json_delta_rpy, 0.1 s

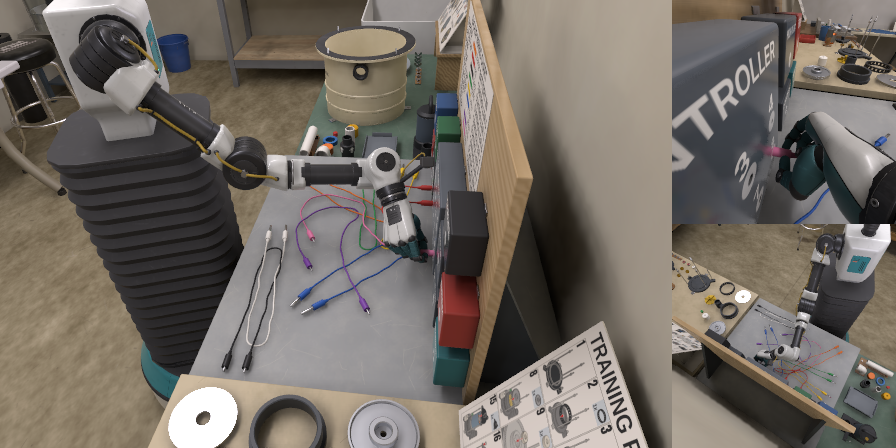R 594 -441 856, 49 -26 -83, -44 -90 2, 1, tips 15 35 106, 18 57 109, 7 45 63, -11 43 56, -22 42 51. Base. Camera 291 -1142 1583, 12 76 -64, 98 -19 -5

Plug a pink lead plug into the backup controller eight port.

{}
